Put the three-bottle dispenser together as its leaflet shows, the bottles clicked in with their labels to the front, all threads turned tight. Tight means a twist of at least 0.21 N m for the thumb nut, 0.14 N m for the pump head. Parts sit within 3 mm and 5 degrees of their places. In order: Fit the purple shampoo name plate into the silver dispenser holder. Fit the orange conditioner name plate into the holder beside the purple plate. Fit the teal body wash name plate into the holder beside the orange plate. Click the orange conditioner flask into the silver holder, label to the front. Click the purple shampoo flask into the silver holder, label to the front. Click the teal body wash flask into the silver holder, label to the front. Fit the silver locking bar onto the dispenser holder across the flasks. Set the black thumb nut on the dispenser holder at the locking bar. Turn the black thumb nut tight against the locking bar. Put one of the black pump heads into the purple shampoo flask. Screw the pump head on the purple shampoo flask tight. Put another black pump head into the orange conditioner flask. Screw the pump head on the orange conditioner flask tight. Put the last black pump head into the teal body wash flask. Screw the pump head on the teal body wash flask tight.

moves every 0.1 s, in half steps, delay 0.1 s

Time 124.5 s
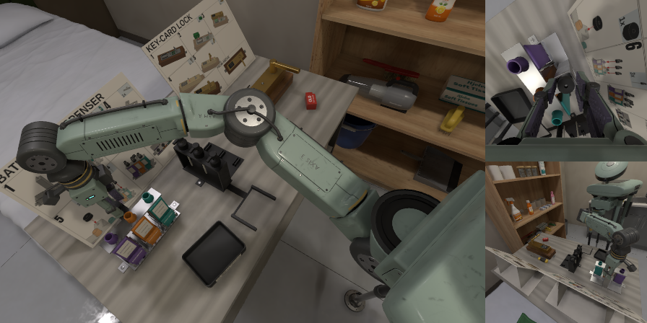C557 R405645317500600500448500585035e493595337

R500500500500388500500
R500500500498388499500e496514505
R500500500498388499500
R500500500500386500500e497512503
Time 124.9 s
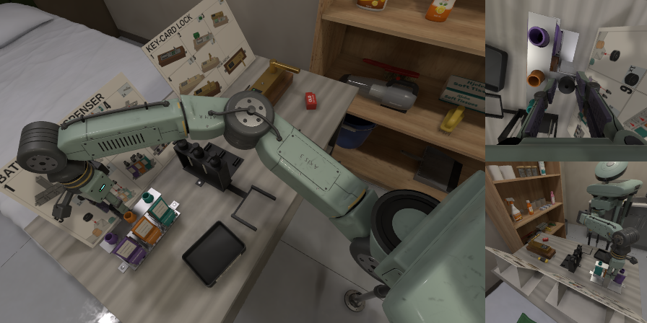C557 R406645317500600500403500525034e492598338

R500502500500386500500
R499500502500386500500e497512503
R500500500500386500500
R500500500500388500500e497510503
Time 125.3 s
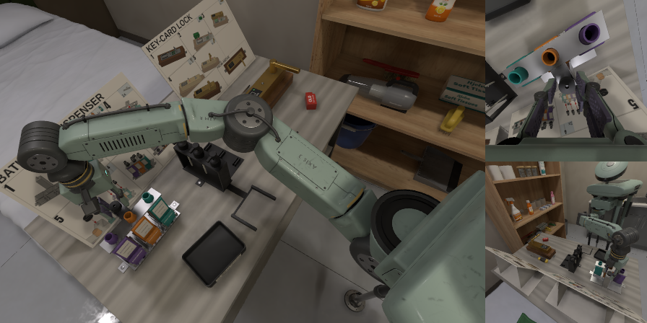C557 R405646317500600500418500443034e491601339

R500500500500384500500
R500500500500386500500e494510500
R500502500500386500500
R497500500500388500500e494506498
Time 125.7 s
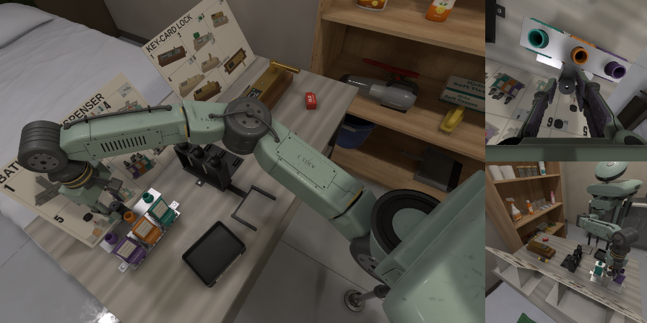C557 R405646317500600500490500401034e491604340

R500500500500386500500
R500500500500388500500e497506500
R500500500500388500500
R498500499500386500500e494506498
